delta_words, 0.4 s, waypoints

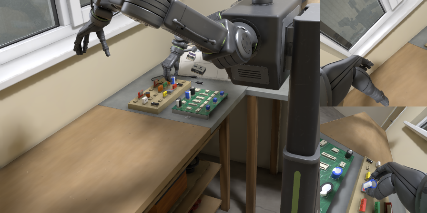R -3 694 1679, 1 100 1, -76 1 -65, 17, tips 13 23 104, 20 53 105, 5 53 105, -8 34 48, -18 34 44. L -239 380 1191, 0 100 0, 86 0 -51, 81, tips 13 10 103, 18 -89 104, 3 -90 105, -11 -90 102, -24 -88 86. Base. Camera 796, -4 44 90, 100 9 0

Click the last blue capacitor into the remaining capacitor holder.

R right 25 near 58 tipnear 1 ccw 45 close 15t501510497i499494498m500494498r500500500l500500500 L right 0 tipaway 0 B500500500
